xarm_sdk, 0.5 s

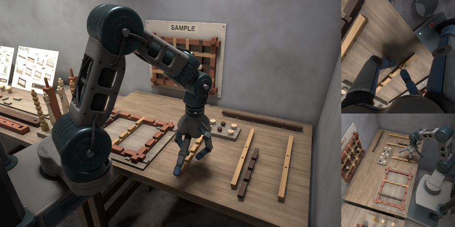R 348 -281 878, -1 2 -100, -12 99 2, 22, tips 0 -20 157, 124 0 138, 0 21 157, -124 0 138. Base. Camera -240 -612 1410, 71 51 -48, 56 -82 -3
arm.set_servo_cartesian([347.9, -281.0, 878.5, 178.7, -0.5, -173.2])
arm.set_gripper_position(117)
arm.move_thumb(0.0, -20.4, 157.1)
arm.move_index(123.9, 0.0, 138.3)
arm.move_middle(0.0, 20.7, 157.3)
arm.move_ring(-123.8, 0.0, 138.1)
base.move(0.0, 0.0, 0.0)

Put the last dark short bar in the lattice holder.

arm.set_servo_cartesian([330.1, -400.0, 876.7, 179.7, -0.1, -173.6])
arm.set_gripper_position(119)
arm.move_thumb(0.0, -19.7, 157.0)
arm.move_index(123.4, 0.0, 138.4)
arm.move_middle(0.0, 20.6, 157.2)
arm.move_ring(-123.2, 0.0, 138.7)
